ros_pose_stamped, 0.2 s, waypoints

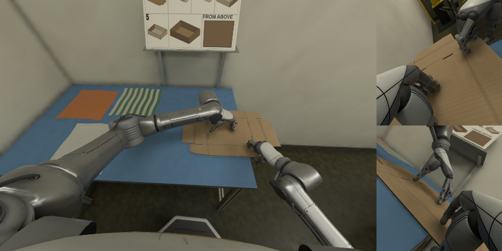R 494 -273 799, 41 20 -89, 80 40 45, 27, tips 15 21 122, 17 81 123, 6 47 80, -11 43 72. L 608 -139 822, -1 4 -100, -29 96 4, 104, tips 9 10 133, 25 -113 135, 7 -111 136, -11 -113 132. Base. Head 5 50. Camera 129 6 1414, 64 6 -77, 9 -100 0
right_pose: {position: {x: 0.4937, y: -0.2727, z: 0.7990}, orientation: {x: 0.509, y: 0.828, z: 0.199, w: 0.123}}
right_gripper: {position: 0.0271}
right_thumb: {thumb_x: 0.0148, thumb_y: 0.0206, thumb_z: 0.1220}
right_index: {index_x: 0.0165, index_y: 0.0808, index_z: 0.1234}
right_middle: {middle_x: 0.0065, middle_y: 0.0471, middle_z: 0.0805}
right_ring: {ring_x: -0.0109, ring_y: 0.0435, ring_z: 0.0716}
left_pose: {position: {x: 0.6081, y: -0.1386, z: 0.8215}, orientation: {x: 0.145, y: -0.989, z: -0.022, w: 0.001}}
left_gripper: {position: 0.1037}
left_thumb: {thumb_x: 0.0087, thumb_y: 0.0101, thumb_z: 0.1330}
left_index: {index_x: 0.0250, index_y: -0.1127, index_z: 0.1348}
left_middle: {middle_x: 0.0067, middle_y: -0.1111, middle_z: 0.1358}
left_ring: {ring_x: -0.0114, ring_y: -0.1131, ring_z: 0.1316}
base: {forward: 0.0000, left: 0.0000, turn_left: 0.000}
head: {pan: 0.086, tilt: 0.871}

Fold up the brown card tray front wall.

right_pose: {position: {x: 0.5011, y: -0.2711, z: 0.8048}, orientation: {x: 0.511, y: 0.830, z: 0.191, w: 0.118}}
right_gripper: {position: 0.0270}
right_thumb: {thumb_x: 0.0147, thumb_y: 0.0209, thumb_z: 0.1221}
right_index: {index_x: 0.0166, index_y: 0.0812, index_z: 0.1234}
right_middle: {middle_x: 0.0069, middle_y: 0.0470, middle_z: 0.0803}
right_ring: {ring_x: -0.0109, ring_y: 0.0434, ring_z: 0.0712}
left_pose: {position: {x: 0.6071, y: -0.1376, z: 0.8154}, orientation: {x: 0.144, y: -0.989, z: -0.034, w: 0.006}}
left_thumb: {thumb_x: 0.0090, thumb_y: 0.0101, thumb_z: 0.1327}
left_index: {index_x: 0.0250, index_y: -0.1129, index_z: 0.1344}
left_middle: {middle_x: 0.0068, middle_y: -0.1144, middle_z: 0.1364}
left_ring: {ring_x: -0.0113, ring_y: -0.1133, ring_z: 0.1316}
base: {forward: 0.0001, left: -0.0003, turn_left: 0.000}
